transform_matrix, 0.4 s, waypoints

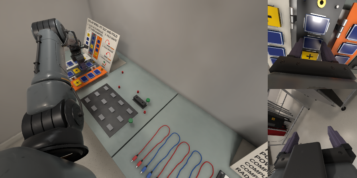R -416 -256 949, -78 -20 -59, 15 86 -49, 94. L 29 884 836, -1 -1 -100, 41 -91 1, 55. Base. Head 72 52. Camera 184 72 1462, 20 59 -78, 95 -32 0
right matrix: -0.605 0.149 -0.782 -0.416 0.470 0.860 -0.200 -0.256 0.642 -0.489 -0.590 0.949; gripper: 0.094
left matrix: 0.911 0.413 -0.010 0.029 0.412 -0.911 -0.011 0.884 -0.013 0.006 -1.000 0.836; gripper: 0.055
base: 0.000 0.000 0.000
head: 1.248 0.902

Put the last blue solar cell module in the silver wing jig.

right matrix: -0.605 0.149 -0.782 -0.416 0.470 0.859 -0.201 -0.257 0.642 -0.489 -0.590 0.949
left matrix: 0.911 0.413 -0.009 0.029 0.413 -0.911 -0.010 0.884 -0.013 0.005 -1.000 0.835; gripper: 0.065
